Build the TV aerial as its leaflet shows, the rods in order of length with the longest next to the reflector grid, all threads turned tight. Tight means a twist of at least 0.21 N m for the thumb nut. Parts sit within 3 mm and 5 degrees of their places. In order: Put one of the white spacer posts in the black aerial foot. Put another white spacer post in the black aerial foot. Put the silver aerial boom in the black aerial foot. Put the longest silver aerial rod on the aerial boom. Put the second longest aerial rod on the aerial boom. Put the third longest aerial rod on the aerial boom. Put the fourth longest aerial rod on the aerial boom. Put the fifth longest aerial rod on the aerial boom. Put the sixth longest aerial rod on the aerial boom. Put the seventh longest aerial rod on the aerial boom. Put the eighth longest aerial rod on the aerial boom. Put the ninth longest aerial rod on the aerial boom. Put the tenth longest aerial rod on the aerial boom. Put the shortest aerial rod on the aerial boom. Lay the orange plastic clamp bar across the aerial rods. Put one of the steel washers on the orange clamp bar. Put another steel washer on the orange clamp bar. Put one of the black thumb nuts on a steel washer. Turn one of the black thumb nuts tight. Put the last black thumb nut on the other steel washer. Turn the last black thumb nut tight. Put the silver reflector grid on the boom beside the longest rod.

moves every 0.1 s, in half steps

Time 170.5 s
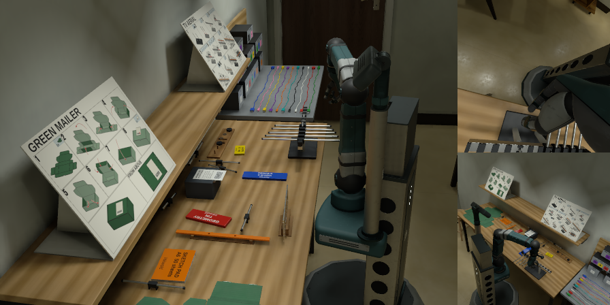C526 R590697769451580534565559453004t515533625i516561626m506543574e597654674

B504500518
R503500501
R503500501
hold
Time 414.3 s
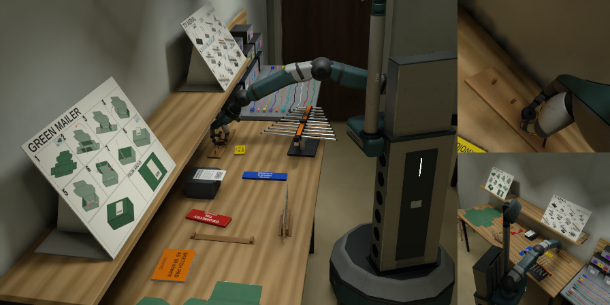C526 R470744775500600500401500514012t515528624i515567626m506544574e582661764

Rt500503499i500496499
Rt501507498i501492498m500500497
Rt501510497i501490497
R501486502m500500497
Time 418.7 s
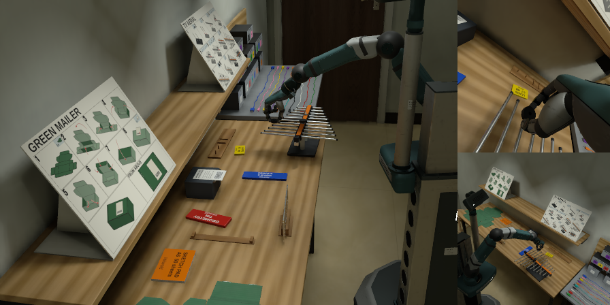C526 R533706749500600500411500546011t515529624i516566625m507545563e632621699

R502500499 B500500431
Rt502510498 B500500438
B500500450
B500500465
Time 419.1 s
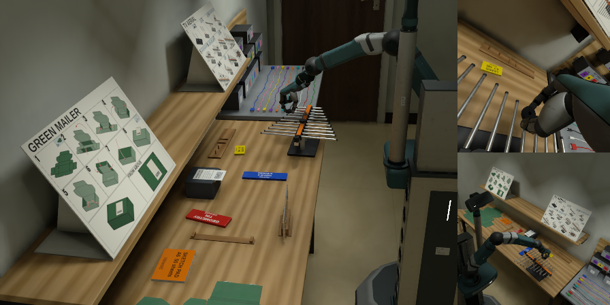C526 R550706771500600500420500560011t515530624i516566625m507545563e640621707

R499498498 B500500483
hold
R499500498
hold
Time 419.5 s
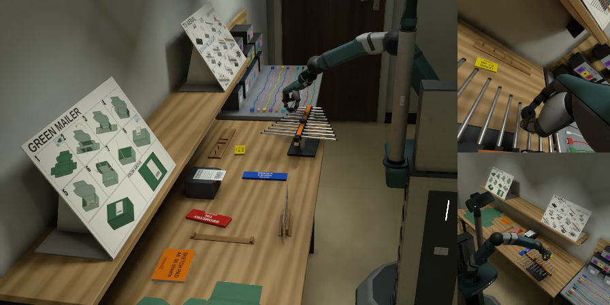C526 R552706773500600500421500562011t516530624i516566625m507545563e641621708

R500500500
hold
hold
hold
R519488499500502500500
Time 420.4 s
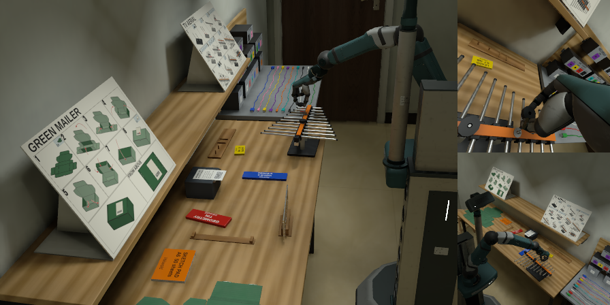C526 R563700773498600500426499567011t516530624i516566625m507545563e649615704

R543518500
R522534500500502500500
R507532503500502500500
R501520502
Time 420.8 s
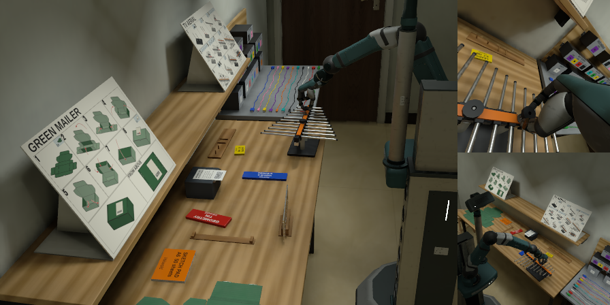C526 R567706773498600499427499568011t516530624i516566625m507545563e651614703

hold
hold
hold
R503500501498502501500
R503500501498506504500
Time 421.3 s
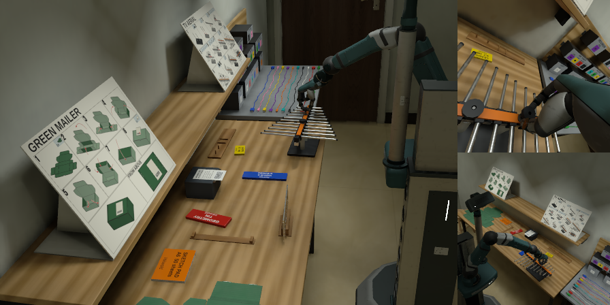C526 R567706773498600499427499569011t516530624i516566625m507545563e651615703

R503502501
R500504500
R500508500
R500508500
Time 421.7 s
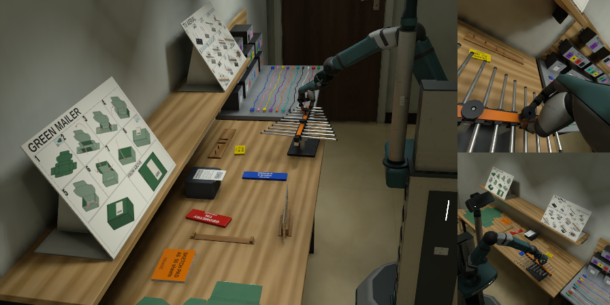C526 R567707773496600498429499570011t516530624i516566625m507545563e651615704

R500510500
R500512500
hold
hold
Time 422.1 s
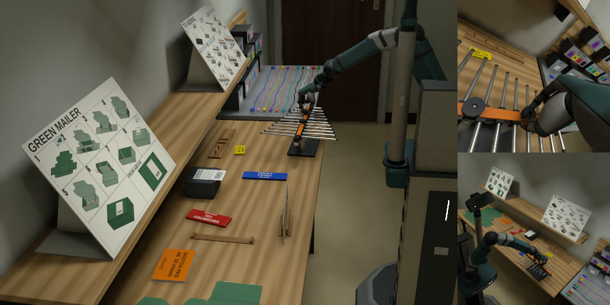C526 R567709773496600498429499570011t515530624i516566625m507545563e650615704

hold
Rt501507498i501493498
Rt500502499i500497499
Rt500499500i500501500
Rt500497500i500503500
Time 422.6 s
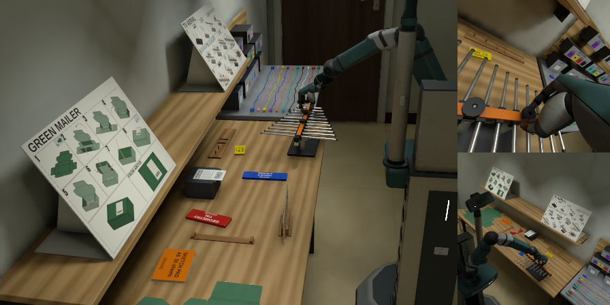C526 R567709773496600498429499570013t515529624i516568625m507545563e650615704

Rt500495500i500505500
Rt500485500i500513500m500499505
Rt500488500i500509500m500500506
Rm500500506
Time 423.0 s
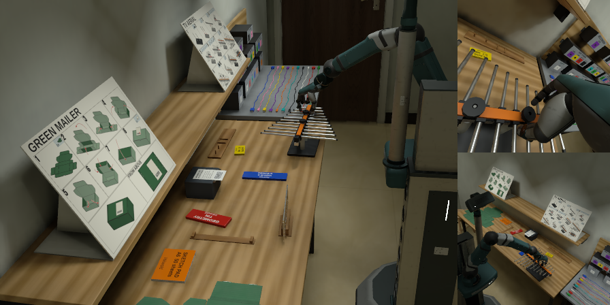C526 R567709773496600498429499570030t515516624i516578625m507544568e650615704

Rm499500506
hold
R502500499m500499504
R504498495502494496500
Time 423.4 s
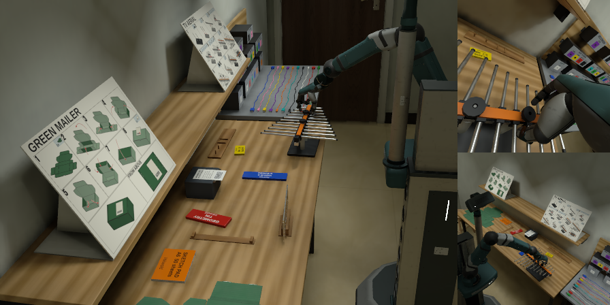C526 R568709773497600498429499570031t515515624i516578625m506544573e650615704

R506496491504488492500
R504496492
hold
hold
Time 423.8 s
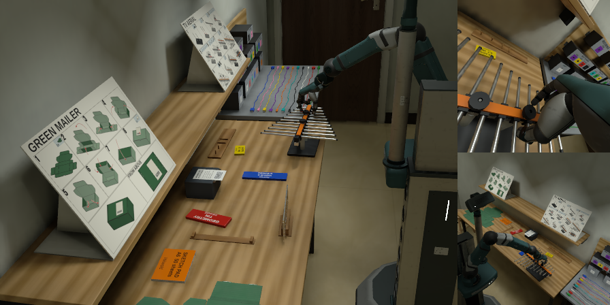C526 R568709772500600500425500566031t515515624i516578625m506543574e651615703

R517500501500502500500
R532500501500504500500
R538500496500504500500
R535500491i499497500
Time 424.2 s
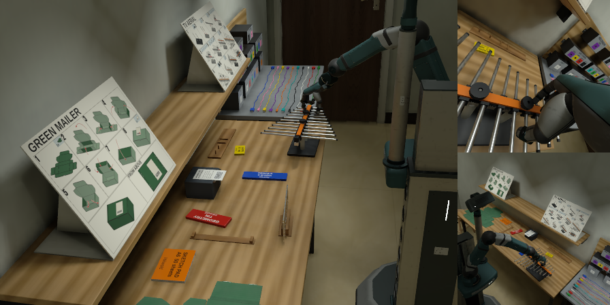C526 R574709771500600500427499568034t515515624i515583625m506543574e654613702

R528502481
R520500472i500493500
R507500467499496498500i501492500
R492500467499494498500i502493500
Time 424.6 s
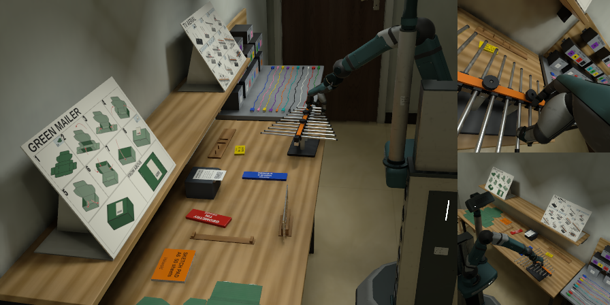C526 R577709767500600500426500567030t515515624i514577625m507543574e657611699

R481502472499494498500i502496500
R472500480500494500500i502499500
R467500493500494500500i501502500
R467500505i500503500
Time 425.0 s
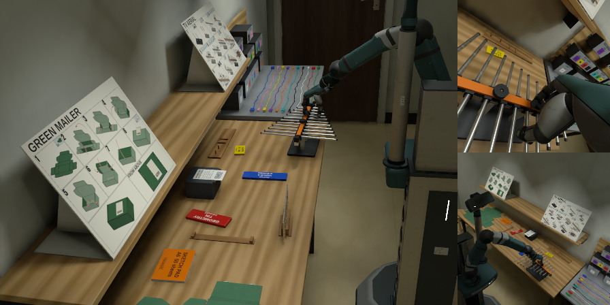C526 R572709764500600500423500564029t515515624i516575625m507543574e655611699

R473502518i499505500
R483500526500502500500
R494500531500504500500i499506501
R507500532501506502500i498505501
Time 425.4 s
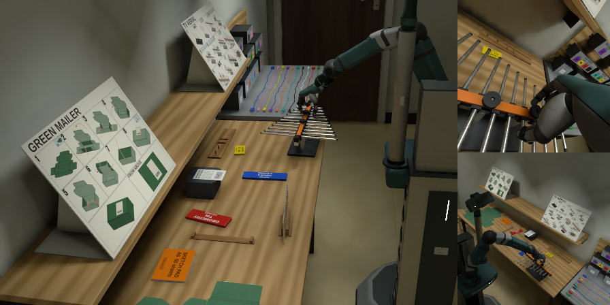C526 R569709768501600500424501565031t515515624i516579626m507543574e652614702

R521500527501508502500i498504500
R529500519
R533500507500506500500i499499500
R535500496i500496500
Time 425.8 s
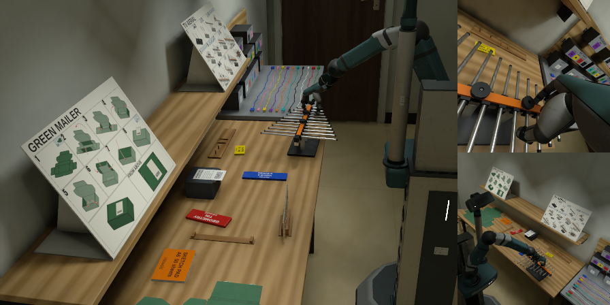C526 R574709771500600500427500568034t515515624i514584626m507543574e653613702

R528500484i500495500
R521500474500498500500i501493500
R508500468499496498500i502492500
R494498466499494498500i503492499
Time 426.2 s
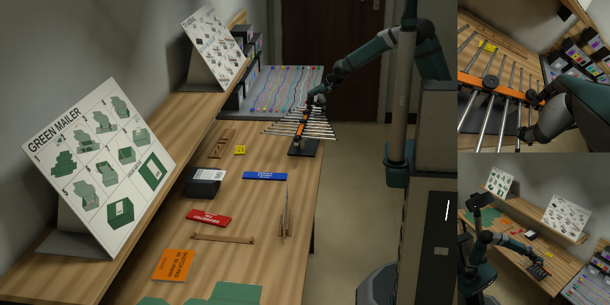C526 R578709767500600500426500568031t515515624i514578625m507543574e657611699

R478500471500492500500
R471500481500492500500
R469500494i500502501
R470500506i499504501
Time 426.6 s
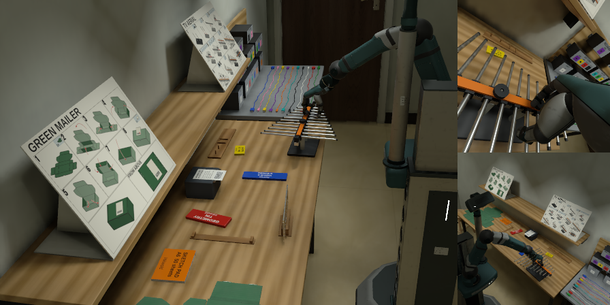C526 R572709764500600500424500564029t515515624i516575625m507543574e655612699

R473502518
R482500527i499506501
R494500531500504500500i499507501
R507500532500506500500
